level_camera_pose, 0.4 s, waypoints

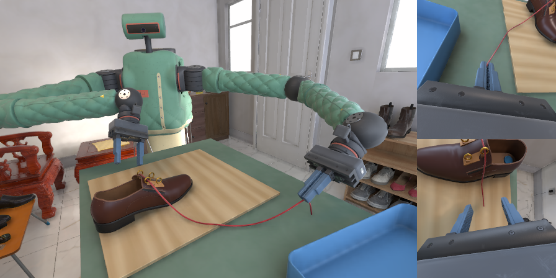R -253 251 571, 9 78 -62, -65 -42 -63, 60. L 205 277 398, -74 59 -34, -42 0 91, 3. Base. Camera 344, -2 32 95, 100 5 0
R437563393509578438435458437060 L551569349426559466458500591003 B500500500

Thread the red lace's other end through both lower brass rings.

R450560387512577438436458435060 L550563349436565461448500585006
